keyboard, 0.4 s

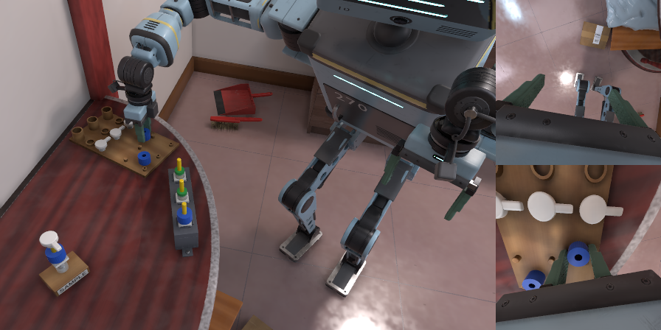R -240 778 893, 0 100 0, 21 0 98, 35. L 349 508 465, 0 100 0, -77 0 63, 110. Base. Camera 805, 6 70 71, 100 -9 0

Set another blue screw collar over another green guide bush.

R> r8 x7
